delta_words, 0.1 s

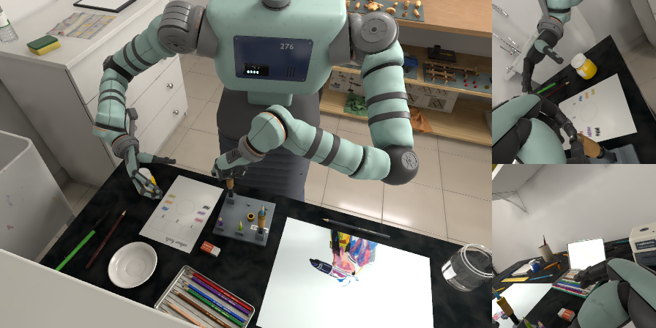R -193 567 453, 93 34 -16, -16 0 -99, 81, tips 13 -10 103, 18 89 104, 3 90 105. L -41 599 471, 0 100 0, 99 0 14, 2, tips 14 -29 88, 16 -49 89, 5 -37 57. Base. Camera 1457, 0 75 66, 100 0 0

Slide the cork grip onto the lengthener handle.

R right 0 L right 1 down 8 tipaway 5 close 1t501495499i501504499m500500498 B500500500
